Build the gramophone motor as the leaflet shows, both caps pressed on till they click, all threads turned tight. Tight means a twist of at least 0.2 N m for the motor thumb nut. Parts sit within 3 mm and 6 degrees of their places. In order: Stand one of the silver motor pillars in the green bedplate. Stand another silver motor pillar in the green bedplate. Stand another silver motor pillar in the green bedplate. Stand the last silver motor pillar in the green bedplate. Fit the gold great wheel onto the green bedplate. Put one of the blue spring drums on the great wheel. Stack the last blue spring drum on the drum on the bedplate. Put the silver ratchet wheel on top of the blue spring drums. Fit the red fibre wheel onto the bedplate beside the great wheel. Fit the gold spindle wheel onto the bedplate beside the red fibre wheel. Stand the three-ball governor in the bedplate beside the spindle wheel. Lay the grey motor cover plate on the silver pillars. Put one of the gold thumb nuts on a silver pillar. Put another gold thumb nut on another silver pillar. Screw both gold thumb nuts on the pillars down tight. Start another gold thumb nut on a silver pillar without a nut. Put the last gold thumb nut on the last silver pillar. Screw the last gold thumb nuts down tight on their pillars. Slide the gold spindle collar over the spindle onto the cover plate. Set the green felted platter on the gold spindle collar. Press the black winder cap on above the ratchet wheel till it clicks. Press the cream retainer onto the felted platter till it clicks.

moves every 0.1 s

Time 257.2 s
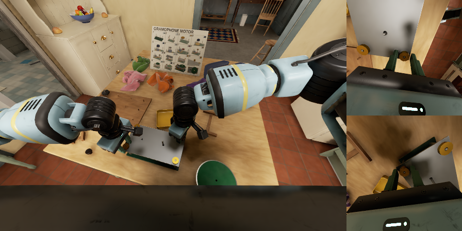C551 R510613311500600500441500419033e581531303 L453615301500600500466500406033e378556282 E500552

R500500500
hold
hold
R500500500500512500500 L500500500500512500500
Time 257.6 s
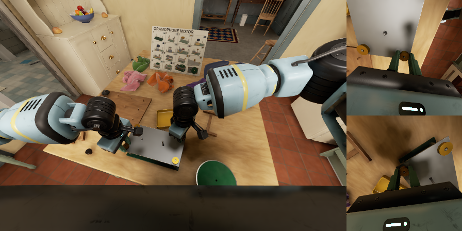C551 R509613311500600500440500420023e581531303 L453615301500600500464500407024e378556282 E500552

R500500500500533500500e498498500 L500500500500533500500
R500500500501547500500 L500500500500548500500
R500500500501551500500e497497500 L500500500500552501500
R500500500501551500500 L500500500500553501500
